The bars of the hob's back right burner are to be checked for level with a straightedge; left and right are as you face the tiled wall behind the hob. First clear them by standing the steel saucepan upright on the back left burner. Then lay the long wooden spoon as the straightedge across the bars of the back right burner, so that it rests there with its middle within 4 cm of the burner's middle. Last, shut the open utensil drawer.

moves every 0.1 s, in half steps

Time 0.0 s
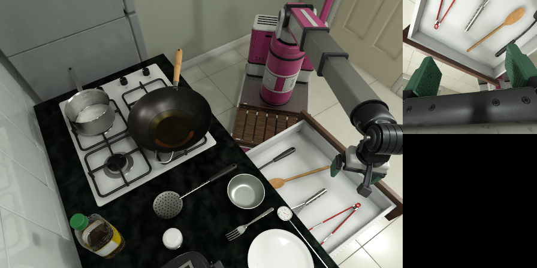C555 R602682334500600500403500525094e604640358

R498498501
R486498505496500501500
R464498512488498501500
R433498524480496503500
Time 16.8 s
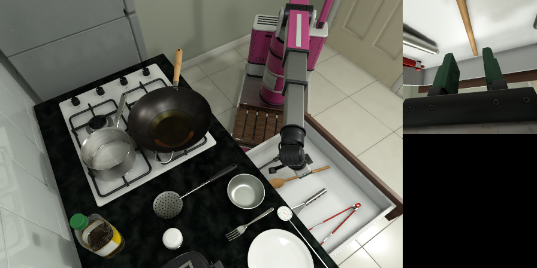C555 R592745370548587514471500596036e575703387

R497562502
R497572502
R497564502
R498542501
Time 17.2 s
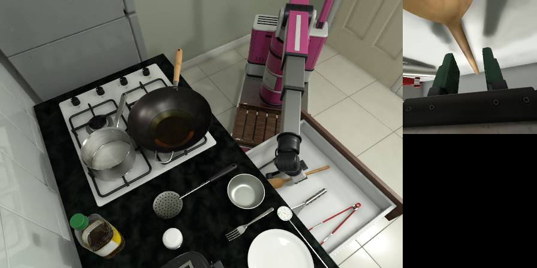C555 R592757371548587514471500596036e575715388

R497520500
hold
R499502498500500500464
hold
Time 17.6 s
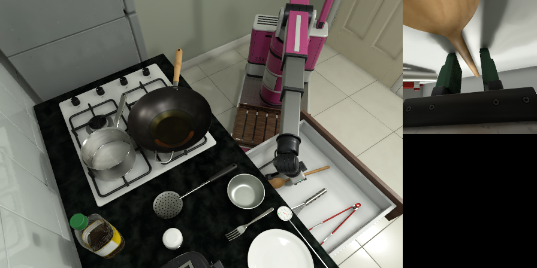C555 R592760371548587515471500596014e575717388

R500502500
hold
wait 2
R497484502
R494462505
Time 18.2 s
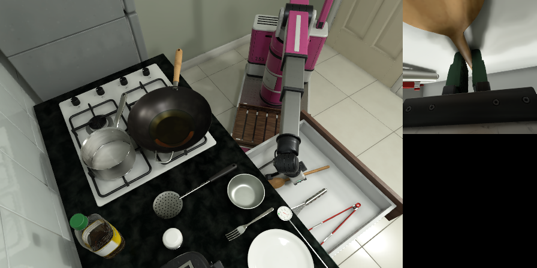C555 R591759371548587514471500596010e574716388

R485432521
R477412539
R467402554501506502500
R462406557501512504500
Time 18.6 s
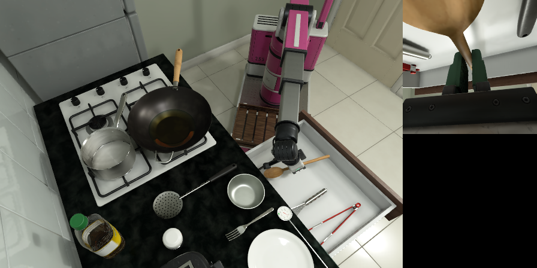C555 R587743378548587514473500596010e571702395

R459408559502522506500
R456410559500530507500
R454412559501536509500
R448414558501536509500
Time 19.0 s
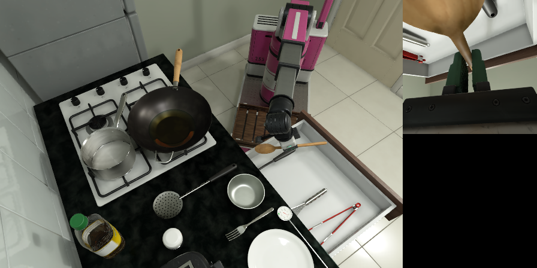C555 R578725390545589505492498600010e564685410

R443416554503536510500
R433420551501536509500
R426426544495532511500
R416430541488526511500
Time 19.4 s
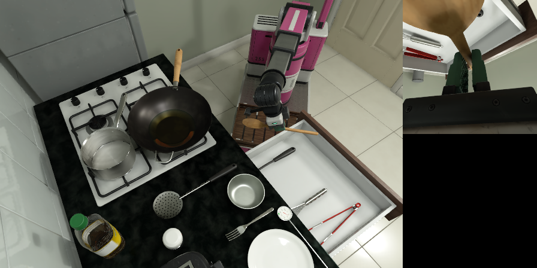C555 R567710399540592496515498599010e556670425

R409436534482520513500
R404444531479518513500
R397452526478516514500
R392456522477516512500
